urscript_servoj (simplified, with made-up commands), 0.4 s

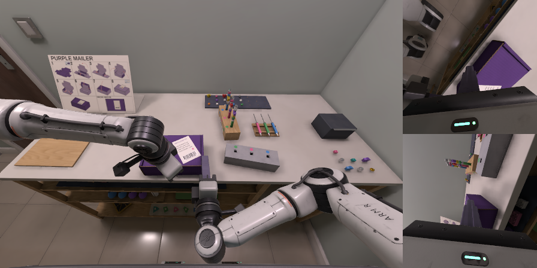R joints 51 14 -113 114 147 108 -165, 433 -13 867, 98 3 -21, -21 1 -98, 0. L joints 90 35 -104 123 71 -78 47, 385 110 857, 18 0 -98, 69 71 13, 0. Torso joints 359. Base. Head 0 48. Camera 147 0 1326, 67 0 -74, 0 -100 0
right: servoj([0.8816, 0.2405, -1.9703, 1.9874, 2.5739, 1.8844, -2.8876])
right: rq_move(255)
left: servoj([1.5624, 0.6066, -1.8213, 2.1455, 1.2417, -1.3639, 0.8140])
left: rq_move(255)
set_torso([0.359])
set_base([0.000, 0.000, 0.0000])
set_head([0.0010, 0.8392])

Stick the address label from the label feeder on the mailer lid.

right: servoj([0.8784, 0.2454, -1.9649, 1.9827, 2.6051, 1.8682, -2.8916])
right: rq_move(254)
left: servoj([1.5606, 0.6015, -1.8202, 2.1323, 1.2443, -1.3616, 0.8080])
set_base([0.000, 0.000, 0.0005])
set_head([-0.0011, 0.8381])
